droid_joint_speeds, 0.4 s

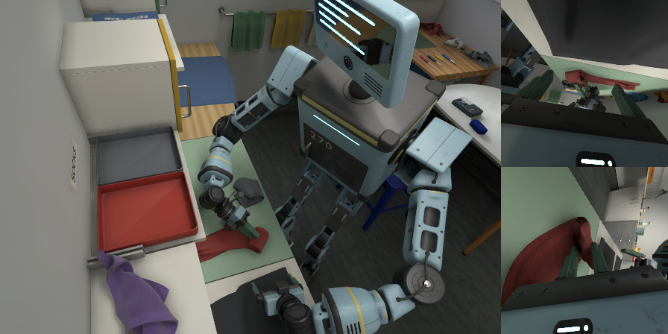R joints 55 29 -54 86 101 -67 6, 413 -33 35, -27 81 -52, -22 47 86, 24. L joints 87 34 -83 68 123 -76 -97, 502 134 79, -36 -66 -67, 88 -48 0, 110. Torso joints 443. Base. Camera 854 272 1012, -51 -42 -75, -72 69 10

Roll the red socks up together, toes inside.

[0.02, 0.20, 0.00, 0.32, -0.26, 0.15, 0.27, 0.71, 0.00, 0.00, 0.00, 0.00, 0.00, 0.00, 0.00, 0.00, 0.000, 0.000, 0.000, 0.000]
